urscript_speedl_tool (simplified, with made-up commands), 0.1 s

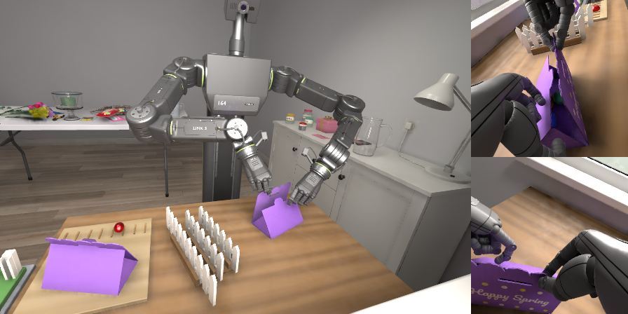R 117 319 580, 32 93 15, 34 3 -94, 0, tips 13 36 103, 14 43 105, 5 38 53, -8 35 47, -18 35 42. L 208 369 620, -31 93 21, 56 0 83, 31, tips 12 -9 91, 13 -70 92, 5 -37 63, -9 -33 56, -18 -33 50. Base. Camera 424, 2 35 94, 100 -7 0

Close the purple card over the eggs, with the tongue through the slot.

right: speedl(in_tool([0.008, 0.023, 0.006, 0.00, 0.00, 0.00]), a=5)
right: rq_move(255)
right: set_thumb([0.000, 0.000, 0.000])
right: set_index([0.000, 0.000, 0.000])
right: set_middle([0.000, 0.000, 0.000])
right: set_ring([0.000, 0.000, 0.000])
right: set_little([0.000, 0.000, 0.000])
left: speedl(in_tool([0.001, 0.001, 0.005, 0.00, 0.00, 0.00]), a=5)
left: rq_move(157)
left: set_thumb([0.000, 0.000, 0.000])
left: set_index([0.000, 0.000, 0.000])
left: set_middle([0.000, 0.000, 0.000])
left: set_ring([0.000, 0.000, 0.000])
left: set_little([0.000, 0.000, 0.000])
set_base([0.000, 0.000, 0.00])
